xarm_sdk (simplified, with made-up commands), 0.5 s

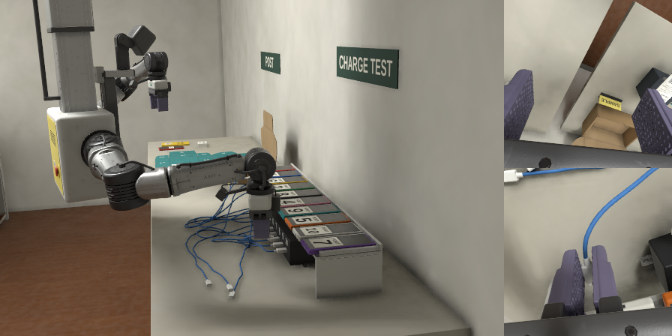R 312 -737 130, 0 0 -100, 48 88 0, 12. L 330 207 347, 0 0 -100, 0 100 0, 94. Base. Camera -262 -1971 613, 40 89 -23, 91 -42 -3
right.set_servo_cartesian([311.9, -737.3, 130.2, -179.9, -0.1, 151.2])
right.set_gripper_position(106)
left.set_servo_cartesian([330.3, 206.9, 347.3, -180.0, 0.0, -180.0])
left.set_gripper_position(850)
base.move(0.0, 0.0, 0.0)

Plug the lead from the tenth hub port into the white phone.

right.set_servo_cartesian([324.9, -769.9, 132.5, -180.1, -0.2, 164.9])
right.set_gripper_position(0)
left.set_servo_cartesian([330.3, 206.7, 347.3, -180.0, 0.0, -180.0])
